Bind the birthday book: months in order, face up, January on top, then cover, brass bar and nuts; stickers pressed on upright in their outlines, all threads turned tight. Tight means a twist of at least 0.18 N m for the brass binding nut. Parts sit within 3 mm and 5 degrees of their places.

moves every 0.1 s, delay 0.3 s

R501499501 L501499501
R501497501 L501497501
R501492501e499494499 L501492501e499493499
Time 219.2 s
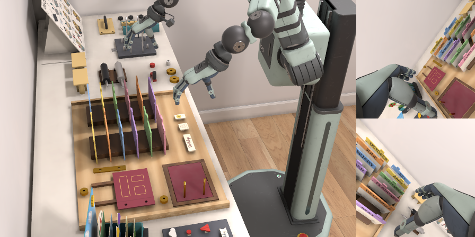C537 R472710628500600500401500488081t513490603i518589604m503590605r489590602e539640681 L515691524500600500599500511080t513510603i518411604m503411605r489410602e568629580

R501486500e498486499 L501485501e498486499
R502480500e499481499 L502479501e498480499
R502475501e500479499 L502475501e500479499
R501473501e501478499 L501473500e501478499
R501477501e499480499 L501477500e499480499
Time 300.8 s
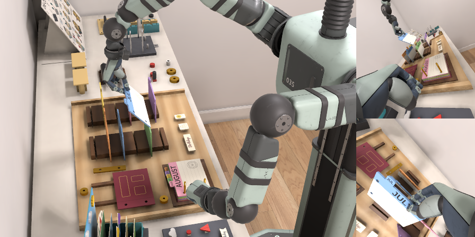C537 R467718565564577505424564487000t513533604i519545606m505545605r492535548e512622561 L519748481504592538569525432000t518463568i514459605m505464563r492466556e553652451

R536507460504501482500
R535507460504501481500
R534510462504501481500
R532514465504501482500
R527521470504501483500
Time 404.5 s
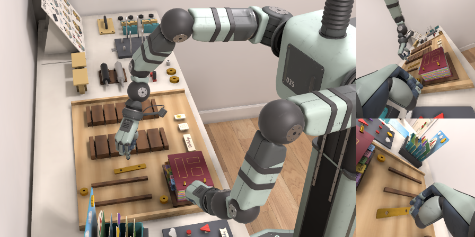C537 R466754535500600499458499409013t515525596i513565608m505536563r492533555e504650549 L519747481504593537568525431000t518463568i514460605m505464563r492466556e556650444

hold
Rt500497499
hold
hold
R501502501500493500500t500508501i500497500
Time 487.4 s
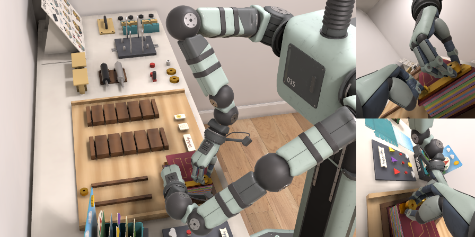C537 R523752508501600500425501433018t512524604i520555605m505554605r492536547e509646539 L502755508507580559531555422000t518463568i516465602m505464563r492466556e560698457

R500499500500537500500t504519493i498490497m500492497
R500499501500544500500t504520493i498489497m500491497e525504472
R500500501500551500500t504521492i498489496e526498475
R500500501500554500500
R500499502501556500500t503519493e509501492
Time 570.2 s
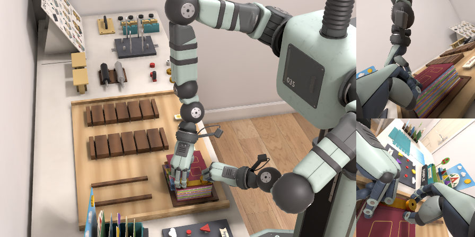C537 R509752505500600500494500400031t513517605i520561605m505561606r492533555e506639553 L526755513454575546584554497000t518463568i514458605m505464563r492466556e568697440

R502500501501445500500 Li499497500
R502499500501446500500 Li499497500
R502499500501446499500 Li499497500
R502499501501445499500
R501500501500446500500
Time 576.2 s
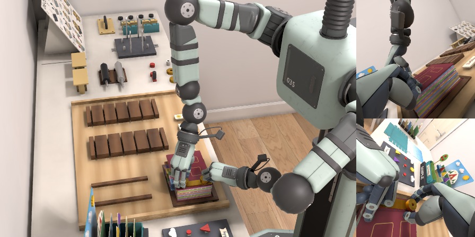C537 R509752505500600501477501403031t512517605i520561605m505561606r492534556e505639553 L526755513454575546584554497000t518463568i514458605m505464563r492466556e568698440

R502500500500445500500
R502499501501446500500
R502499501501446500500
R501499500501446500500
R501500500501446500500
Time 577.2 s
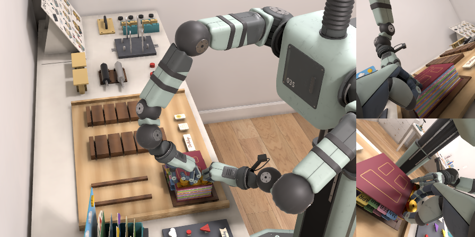C537 R508752505500600499598500519031t512517605i520561605m505561606r492534556e515651527 L526755513454575546584554497000t518463568i514458605m505464563r492466556e568698440

Rt500503500i500499501m500497500
Rt500505500i500496501m500494500
R501499501500501501500t500505500i500496500
R501499501500505501500t500505500i500494500m500495500
R501500501500523500500t500503499i500497499m500497499
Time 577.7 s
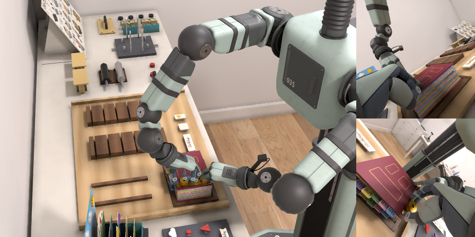C537 R508752506500600500598500521027t513519605i520560606m505559606r492534556e515651527 L526755513454575546584554497000t518463568i514458605m505464563r492466556e568698440

R501501501500543500500t502516495i499492498m500492496r500500498
R500500502500553500500t503525490i499488496m499488494e480486539
R501499502499555500500t504527489i499488496m499487494r500500497
R501499501499554500500t504527488i498487495m499485493
R501499500500555500500r500500498
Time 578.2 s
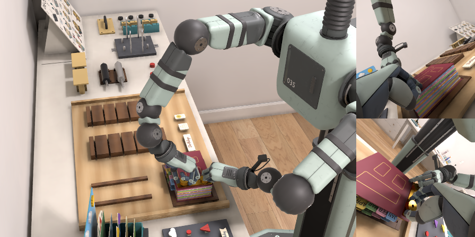C537 R508752505500600500597500477019t512524604i520554605m505555605r492534555e509647538 L526755513454575547584554497000t518463568i514458605m505464563r492466556e568698440

R500499500500554500500t504524490r500500498
R499499500500554501500t503517494i499492497m500488495r500500498
R499499500500554501500t502515495i499492498m500490496r500500498
R499499500500553501500r500500498 Li500497500
R498499501500548501500t500516494r500500498
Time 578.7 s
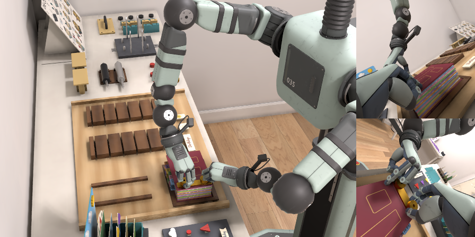C537 R509752505501600500520500402016t513526603i520554605m505556605r492534551e505640553 L526755513454575546584554497000t518463568i514457605m505464563r492466556e568698440

R499500501500541501500t500515495r500501498
R499500501500538501500
R498500501500535501500 Li499497500
R499500501500533501500 Li499497500
R499500501501533500500t499515495i499492497r500501499 Li499497500
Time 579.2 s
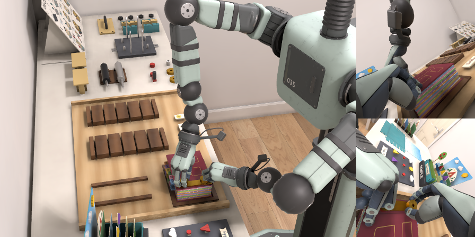C537 R509752505501600500445500417017t514526603i520554605m505556605r492534548e507639547 L526755513454575546584554497000t518463568i514457605m505464563r492466556e568698440

R498499501501536500500
R498499501500540501500t499511497i499495498m500494498
R499499502500542501500t499511497i499496499r500501499
R499499502500547501500
R498499502500552501500t500514496i499494499m500492498
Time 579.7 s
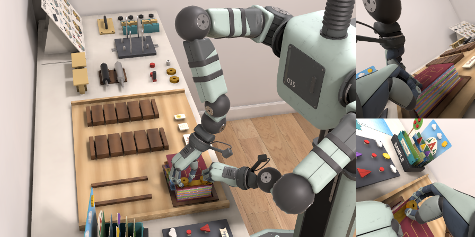C537 R509752504501600500403501475017t513525604i520553604m505555605r492536547e516644528 L526755513454575546584554497000t518463568i514457605m505464563r492466556e568698440

R499499503501556501500
R499499504501555500500t501516495i499494498m500491497e511513486
R500500504500554500500e511508488
R501499503500550500500t501512497i499496499m500494498e508511491
R501499503500529500500t500503499i500499500m500498499
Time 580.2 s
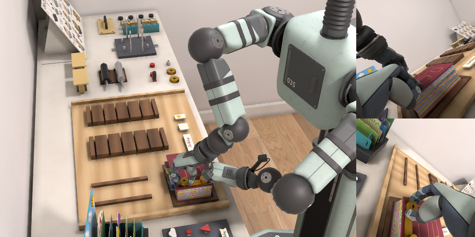C537 R508752504500600500424500565017t512524604i520552605m505554605r492536546e523652519 L526755513454575547584554497000t518463568i514457605m505464563r492466556e568697440

R501499502500504500500t500499500i500501500m500501500
R501499502500476500500
R501500501500455500500t500499500i500501500m500501500
R501500501500446500500i500501500m500501500e498483505
R501499501500444499500t499498500i500504500m500504500e488488514
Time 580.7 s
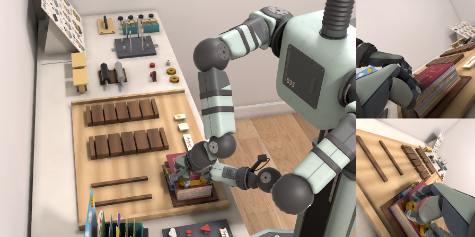C537 R508752505500600500456500590020t512522604i520553605m505556606r492536546e525653516 L526755513454575546584554497000t518463568i514458605m505464563r492466556e568698440

R501499501500444499500t499495500i500507500m500505500r500499503e483491519
R501500501500447500500t500495500r500499504
R501499500499452500500t500498500r500499504
R501499501499457500500r500499505
R501500501500460500500r500499504
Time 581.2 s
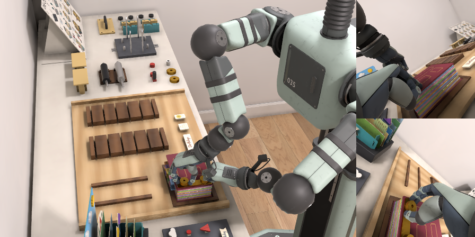C537 R508752505500600501401500511028t512518604i520559605m505560606r492536548e520645523 L526755513454575546584554497000t518463568i514457605m505464563r492466556e568697440

R501500501500464500500r500499504
R500499502500467500500
R500499501500468500500e482496538
R500499501500465500500r500500501
R500499501500463500500
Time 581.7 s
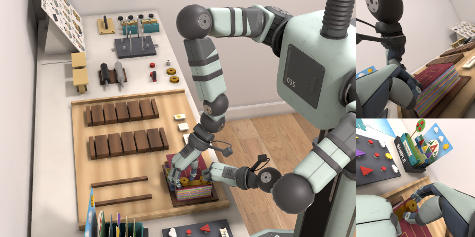C537 R509752505500600501424501435031t512517604i520561605m505561606r492534555e511639539 L526755513454575546584554497000t518463568i514458605m505464563r492466556e568697440

R500499500499460500500
R501500499499454499500
R501500500500448500500
R501499501500445500500
R501499501500444500500
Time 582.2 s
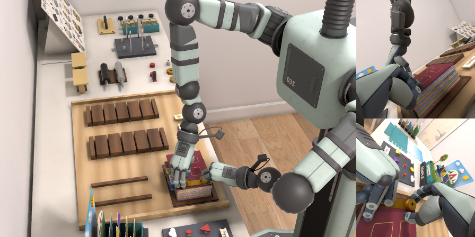C537 R508752505500600500477500403031t512517604i520561605m505561606r492534555e505639552 L526755513454575546584554497000t518463568i514458605m505464563r492466556e568697440

R501499501500445500500
R502499500500446500500
R502500500501446500500
R502500500501445500500
R501499501501446500500
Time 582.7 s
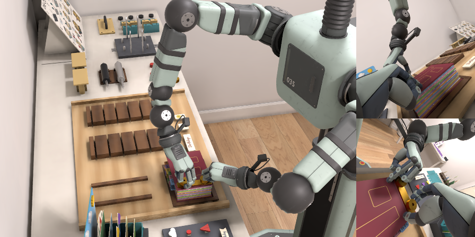C537 R508752506499600499578500438031t512517604i520561605m505561606r492534555e507644543 L526755513454575546584554497000t518463568i514458605m505464563r492466556e568697440

R501499501501451500500
R502499500501470500500
hold
hold
R500500502
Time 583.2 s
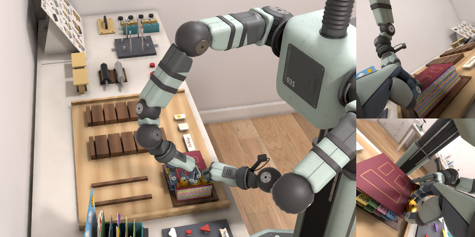C537 R508752505500600500598500519031t512517604i520561605m505561606r492534555e516651527 L526755513454575546584554497000t518463568i514458605m505464563r492466556e568697440

hold
Rt501502500i500498500m500497500
Rt501505500i500495500m500494500
hold
Rt500505500i500495500m500495499 Li500497500
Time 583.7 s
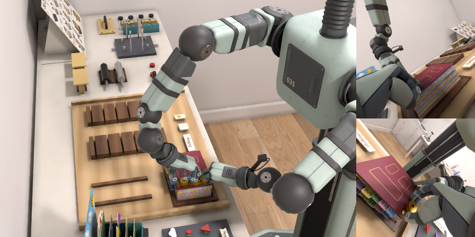C537 R508752506500600500598500521031t512518604i520561605m505561606r492534555e516651527 L526755513454575546584554497000t518463568i514457605m505464563r492466556e568697440

R500500501500506500500t500502500i500498500m500499499 Li500497500
R500500501499526500500t501510497i499496499m500494497r500500499 Li500497500
R501500501499545500500t502523492i498490497m499487495r500500497 Li499497500
R501500502500553500500t504533484i497484494m499482492e481486537 Li499498500
R501500502500555500500
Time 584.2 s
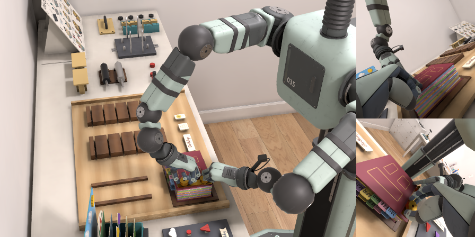C537 R508752505500600500600500504020t513523604i520555605m505556605r492534555e513650530 L526756513454575546584554497000t518463568i514457605m505464563r492466556e568697440

R501499501500554500500t505531486i498483494m500482493r500500498
R501499501500554500500t505528487i498484494m500483493r500500498
R501500501500555500500t505526489i498485495r500500498 Li499497500
R501500501500554500500t505522492i498489497m498487495r500500498 Li499497500
R501500501500555501500t504517494i498492497m498489496r500500498
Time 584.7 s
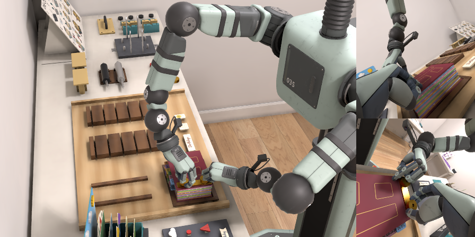C537 R508752505500600500556500417017t511525604i521554605m507555605r492534552e506642548 L526755513454575546584554497000t518463568i514458605m505464563r492466556e568698440

R500500501500554501500t503513496i499493498m498491497r500500498
R500500501500547500500t502510497i499495498m499493497r500501498
R500500500500540500500t501508498m499493498
R500500500500537501500t501510497i498493498
R500500500500536501500t502515495i498491497m500491496r500501499
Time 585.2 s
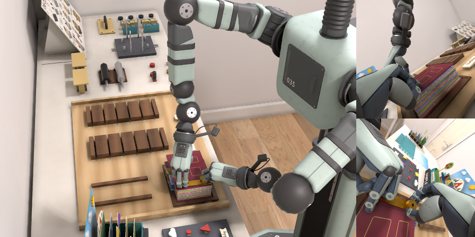C537 R509752505501600500462500407018t513525604i521556605m505555605r492534549e506639551 L526755513454575546584554497000t518463568i514458605m505464563r492466556e568698440

R500500500500534500500t502521493i498488497m500489496
R500500500500534500500t502522492m500489495
R500499500500536500500t502523491i498488496
R500499500500539500500t503522492i498489496m500490496
R499500500500543501500t503519494i498491497m500491497
